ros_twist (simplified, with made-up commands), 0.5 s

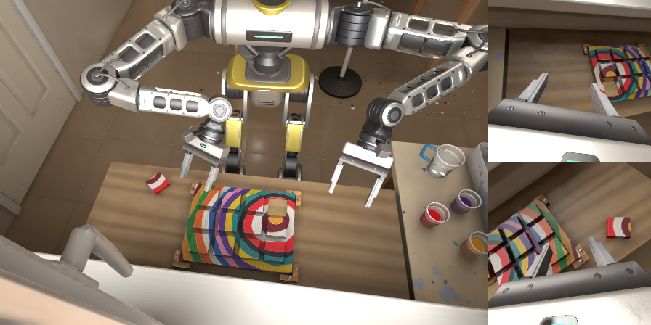R 419 -170 876, 61 -29 -74, -43 -90 -1, 70. L 460 224 934, 67 -24 -70, -34 -94 1, 80. Base. Camera 842 13 1643, -54 -6 -84, -10 100 -2

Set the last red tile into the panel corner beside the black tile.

right_twist: {linear: {x: -0.039, y: -0.200, z: -0.019}, angular: {x: 0.00, y: 0.03, z: -0.44}}
right_gripper: {position: 0.070}
left_twist: {linear: {x: 0.000, y: 0.000, z: 0.000}, angular: {x: 0.00, y: 0.00, z: 0.00}}
left_gripper: {position: 0.080}
cmd_vel: {linear: {x: 0.000, y: 0.000}, angular: {z: 0.000}}
